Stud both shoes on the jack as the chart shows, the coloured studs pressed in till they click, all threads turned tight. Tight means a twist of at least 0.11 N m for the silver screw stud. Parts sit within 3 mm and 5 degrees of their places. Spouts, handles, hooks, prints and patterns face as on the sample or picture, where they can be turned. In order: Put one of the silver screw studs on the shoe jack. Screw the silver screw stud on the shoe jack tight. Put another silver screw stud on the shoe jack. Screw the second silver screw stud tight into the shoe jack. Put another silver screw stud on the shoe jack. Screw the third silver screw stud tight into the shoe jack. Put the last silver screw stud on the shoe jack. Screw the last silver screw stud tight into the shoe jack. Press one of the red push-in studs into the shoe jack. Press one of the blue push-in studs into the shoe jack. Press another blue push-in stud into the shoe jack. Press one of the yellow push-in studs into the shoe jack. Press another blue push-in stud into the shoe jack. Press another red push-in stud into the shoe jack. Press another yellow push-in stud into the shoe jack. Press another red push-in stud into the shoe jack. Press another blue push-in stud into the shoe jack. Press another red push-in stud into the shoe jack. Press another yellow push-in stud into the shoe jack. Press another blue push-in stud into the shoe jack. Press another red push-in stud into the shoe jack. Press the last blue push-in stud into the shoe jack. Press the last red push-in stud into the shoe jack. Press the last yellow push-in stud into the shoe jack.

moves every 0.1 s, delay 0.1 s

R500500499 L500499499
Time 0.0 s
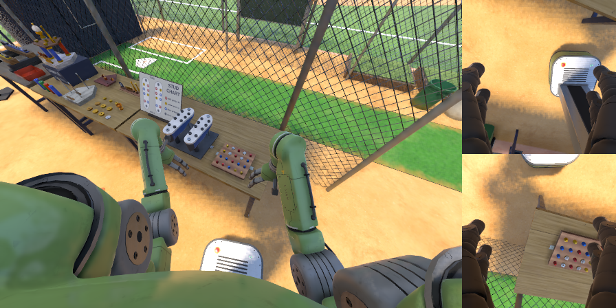C556 R536648310500600500401500517126t518426647i518574647m482574647r482426647e547614239 L427658334500600500599500483126t518574647i518426647m482426647r482574647e447618263

B501502500
B502505499
R500499499 L500500499 B504511497
B507517495
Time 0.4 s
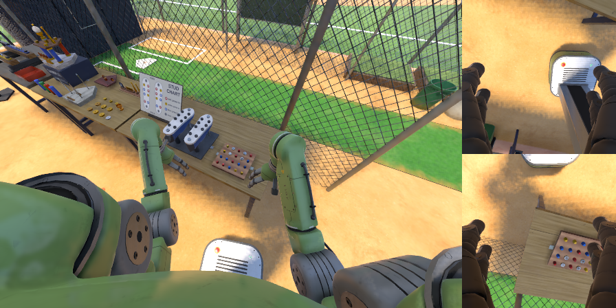C556 R535648310500600500401500517126t518426647i518574647m482574647r482426647e547614240 L426658334500600500599500483126t518574647i518426647m482426647r482574647e447618263

B510523493
B512528492
B514534491
B516538490
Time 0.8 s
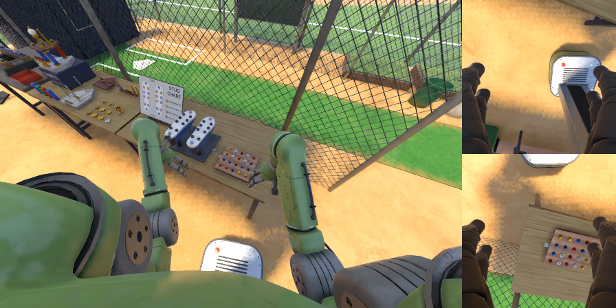C556 R535648310500600500401500517126t518426647i518574647m482574647r482426647e548614239 L427658334500600500599500483126t518574647i518426647m482426647r482574647e448618262

B518543489
B520547487
B521551486
B523554485
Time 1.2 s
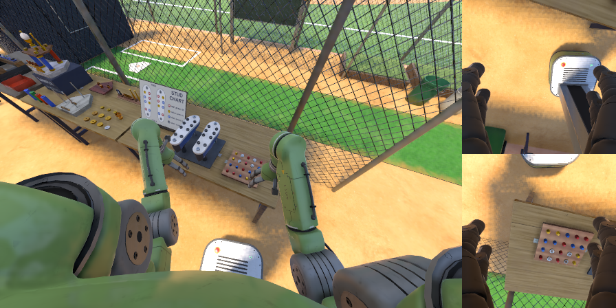C556 R535648310500600500401500517126t518426647i518574647m482574647r482426647e549614239 L427658334500600500599500483126t518574647i518426647m482426647r482574647e449618262

B524557485
B525559484
B526562483
B527564482
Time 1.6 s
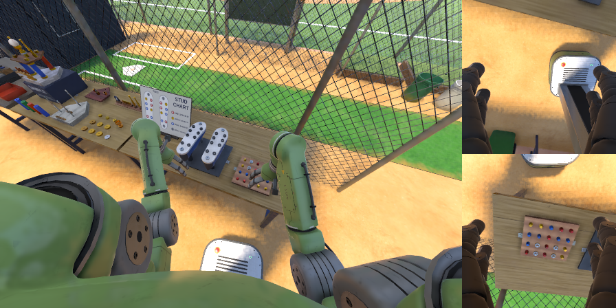C556 R536648310500600500401500517126t518426647i518574647m482574647r482426647e547614239 L427658334500600500599500483126t518574647i518426647m482426647r482574647e447618263

B528565482
B528566482
B528566482
B528566482
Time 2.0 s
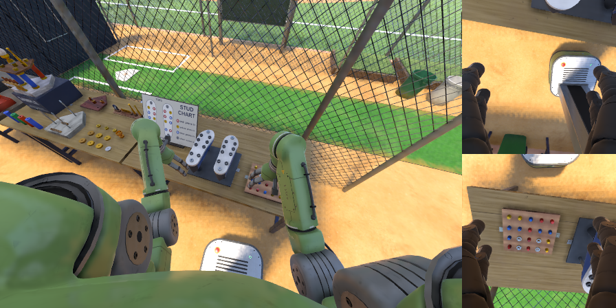C556 R536648310500600500401500517126t518426647i518574647m482574647r482426647e551614238 L427658334500600500599500483126t518574647i518426647m482426647r482574647e450618261

B528565482
B528564483
B527562483
B526560484
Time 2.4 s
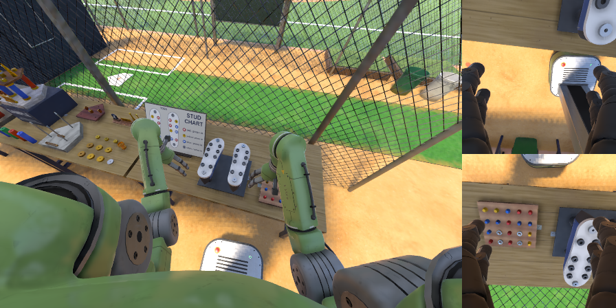C556 R536648310500600500401500517126t518426647i518574647m482574647r482426647e551614238 L427658334500600500599500483126t518574647i518426647m482426647r482574647e451618261

B524557484
B523555485
B521551486
B520547488
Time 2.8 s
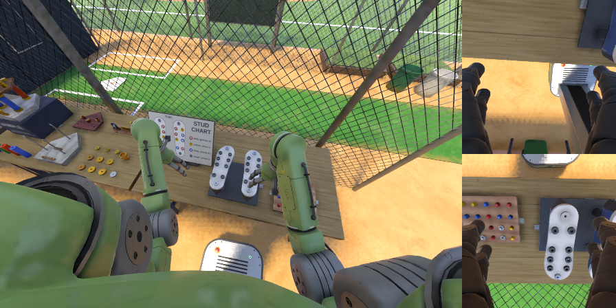C556 R536648310500600500401500517126t518426647i518574647m482574647r482426647e548613239 L427658334500600500599500483126t518574647i518426647m482426647r482574647e448618263

B518543488
B516539489
B514534491
B512529493
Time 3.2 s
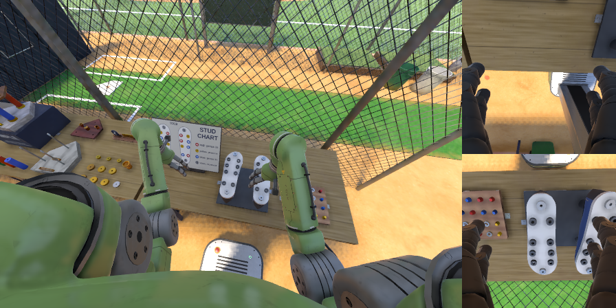C556 R536648310500600500401500517126t518426647i518574647m482574647r482426647e550613238 L427658334500600500599500483126t518574647i518426647m482426647r482574647e450617261

B510523494
B507518495
B505512496
B502506498
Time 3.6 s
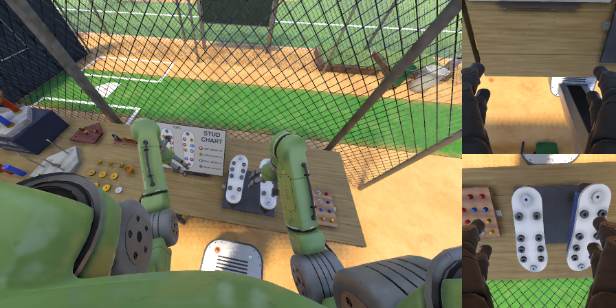C556 R536648310500600500401500517126t518426647i518574647m482574647r482426647e549613238 L427658333500600500599500483126t518574647i518426647m482426647r482574647e449617262

hold
hold
hold
hold
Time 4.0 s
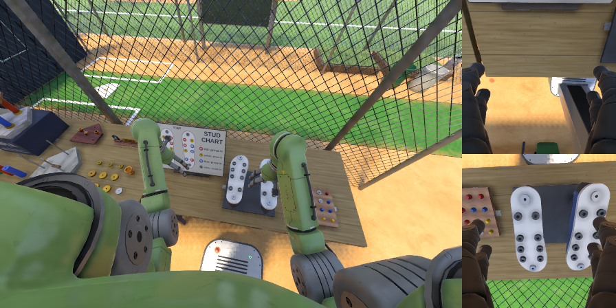C556 R535648310500600500401500517126t518426647i518574647m482574647r482426647e547614239 L427658334500600500598500483126t518574647i518426647m482426647r482574647e447618263

hold
R505503501501501500500t500503500i500498500m500498500r500502500
R513507502t500508500i500492500m500492500r500508500
R523511504501501499500t500512500i500488500m500488500r500512500
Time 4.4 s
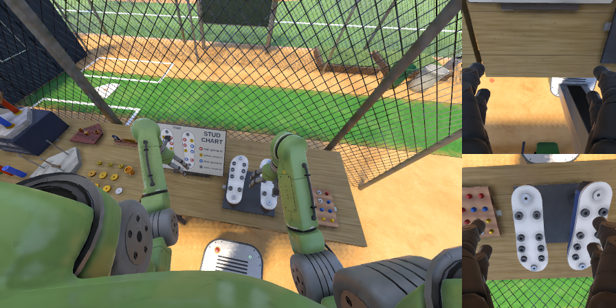C556 R538650311500600501402500518124t518430647i518570647m482570647r482430647e548615239 L427658334500600500599500483126t518574647i518426647m482426647r482574647e448618263

R531515506502502499500t500510500i500489500m500489500r500511500
R537519508t500508500i500489500m500489500r500511500
R542522509501502499500t500506500i500489500m500489500r500511500e504511504
R544522510502502499500t500505500i500489500m500489500r500511500e505508505
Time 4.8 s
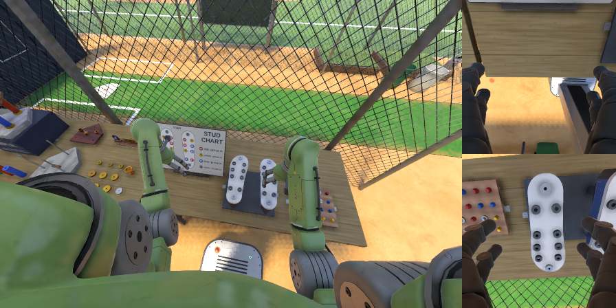C556 R551656314500600502402500520100t518441647i518558647m482558647r482442647e548620240 L427658334500600500599500483126t518574647i518426647m482426647r482574647e447618263

R544521510t500505500i500489500m500489500r500511500
R545519510502501499500t500507500i500489500m500489500r500511500
R546517510502502499500t500508500i500489500m500489500r500511500
R546516510502502499500t500509500i500489500m500489500r500511500
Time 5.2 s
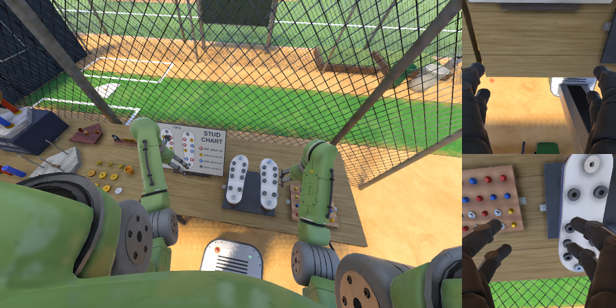C556 R570665319501600504403500522079t518449647i518544647m482544647r482456647e551623244 L427657334500600500598500483126t518574647i518426647m482426647r482574647e447617263

R547515510502502498500t500509500i500488500m500488500r500512500
R548513511t500509500i500488500m500488500r500512500
R548511511502501499500t500508500i500487500m500487500r500513500
R548510511502502499500t500511499i500488499m500488499r500512499
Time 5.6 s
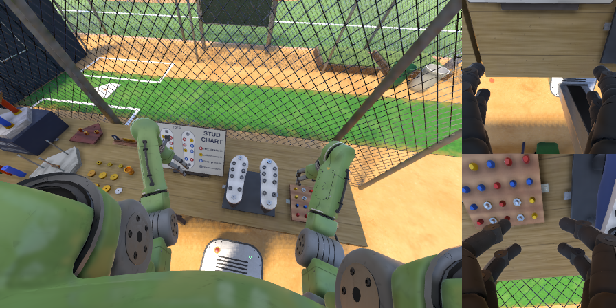C556 R593672325501600506403500525051t518461647i518529647m482529647r482471647e559626253 L427657334500600500599500483126t518574647i518426647m482426647r482574647e447617263

R548510511502502499500t500512499i500494499m500494499r500506499
R547511511502502499500t500512500i500495500m500495500r500505500
R546514511502501498500t500511500
R543521510502501498500t500511497i500481494m500481494r500519494
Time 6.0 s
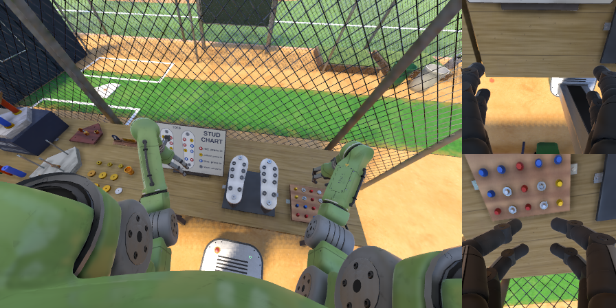C556 R613677330502600508404500527029t518476647i518521647m482521647r482479647e568625261 L427657334500600500599500483126t518574647i518426647m482426647r482574647e447617263

R538528509502502499500t500501500i500499500m500499500r500501500
R530536507502502499500t500501501
R523541505503502498500
R514542503
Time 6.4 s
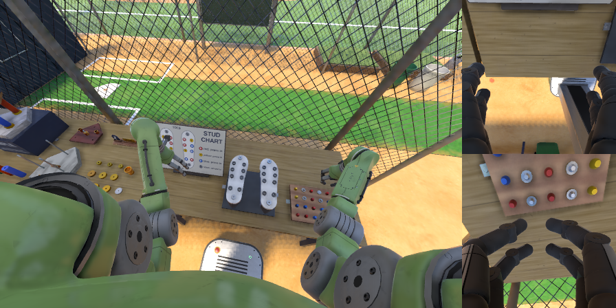C556 R626690333503599510404500529022t518479647i518518646m482518646r482482646e575625266 L427657334500600500599500483126t518574647i518426647m482426647r482574647e447617263

R506539501502502499500
R502531500502502499500
R500522499502501499500
R498511499
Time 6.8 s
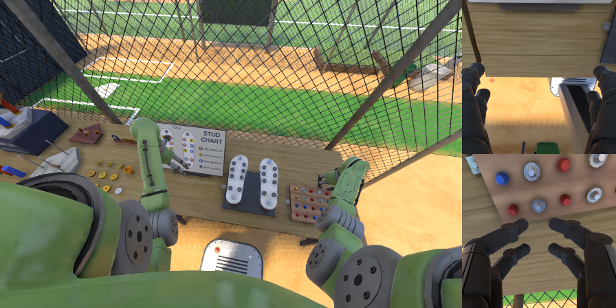C556 R629706334504599512405500532023t518480647i518520647m482520647r482480647e578628268 L427657334500600500599500483126t518574647i518426647m482426647r482574647e447617263

hold
hold
hold
hold
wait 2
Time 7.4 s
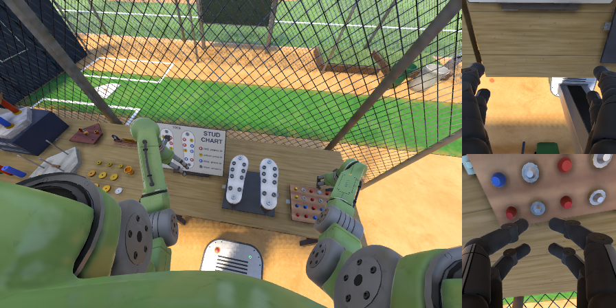C556 R629707334504599513405500532023t518480647i518520647m482520647r482480647e578629268 L427657334500600500599500483126t518574647i518426647m482426647r482574647e447617263

R500499498
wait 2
R499499499
hold
R499503499
R499511499501501500500
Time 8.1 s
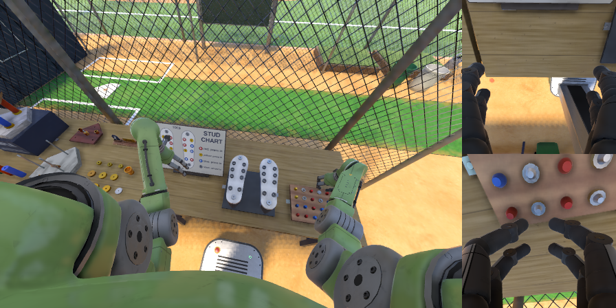C556 R629707334504599513405500532023t518480647i518520647m482520647r482480647e578629267 L427657334500600500599500483126t518574647i518426647m482426647r482574647e447617263

R499517499
R500519499
R500518499
R500516499
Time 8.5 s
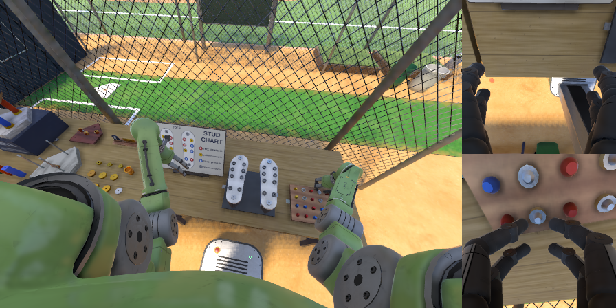C556 R629715334504599513405500532023t518480647i518520647m482520647r482480647e578629268 L427657334500600500599500483126t518574647i518426647m482426647r482574647e447617263

R499511499
R499505498
hold
hold
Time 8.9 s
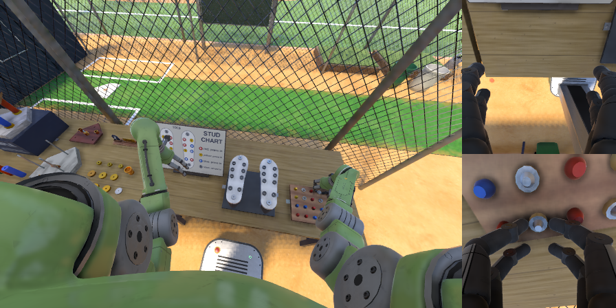C556 R629719333504599513405500532023t518480647i518520647m482520647r482480647e580629270 L427657334500600500599500483126t518574647i518426647m482426647r482574647e447617263

Rt500502500i500498500m500498500r500502500
Rt500504498i500494498m500494498r500506498
R499498499
R499494499t500504499
R500490500i500496499
